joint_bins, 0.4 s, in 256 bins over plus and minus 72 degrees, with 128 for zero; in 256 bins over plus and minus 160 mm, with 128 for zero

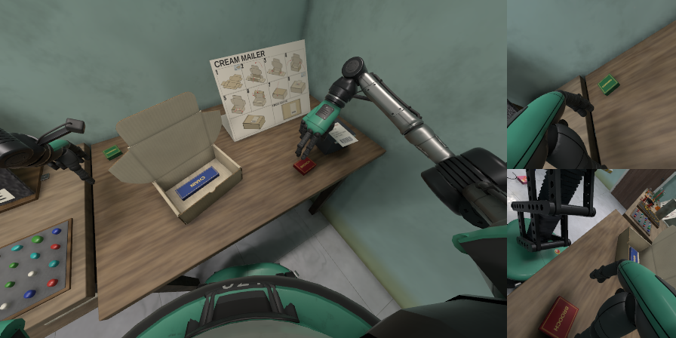R joints 56 43 -41 76 95 -107 -97, 476 -250 119, 0 0 -100, -56 83 0, 96, tips 15 -11 123, 24 102 125, 6 105 125, -10 40 66, -21 39 59. L joints 100 90 -109 115 47 -61 74, 463 440 116, 0 -1 -100, -83 -55 1, 88, tips 15 5 124, 24 -98 126, 7 -98 125, -10 -40 66, -22 -39 60. Torso joints 262. Base. Head -7 49. Camera 121 -9 525, 57 -8 -82, -12 -99 1

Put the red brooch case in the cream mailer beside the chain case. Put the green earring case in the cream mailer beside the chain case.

128 128 128 127 128 128 128 252 128 130 128 128 127 128 128 127 128 128 128 128 128 128 128 125 114 129 110 132 133 128 212 128 124 128 128 131 128 128 132 128 128 128 128 128 128 128 128 128 128 128 128 128
